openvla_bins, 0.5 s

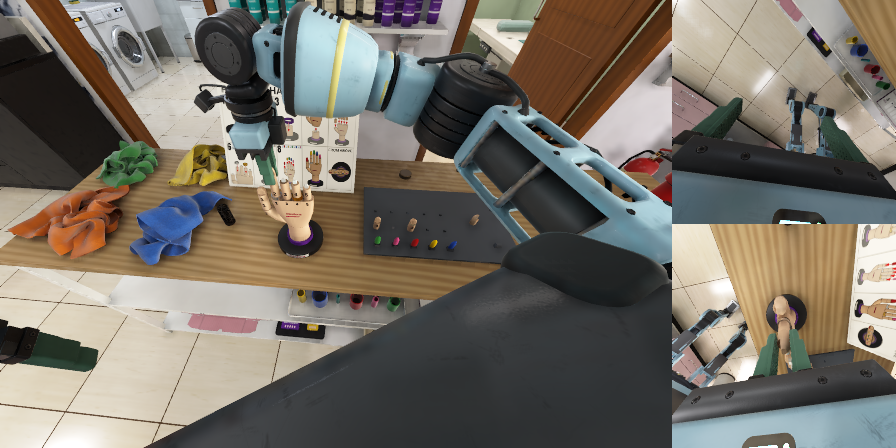R -132 -99 453, 0 63 78, 4 -78 63, 17. L -329 166 227, 0 63 78, 91 -32 26, 110. Base. Head -24 51. Camera 1313, 0 -63 -78

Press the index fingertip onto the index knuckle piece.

128 128 128 128 129 128 74 128 128 128 128 128 128 255 128 128 128 128 128
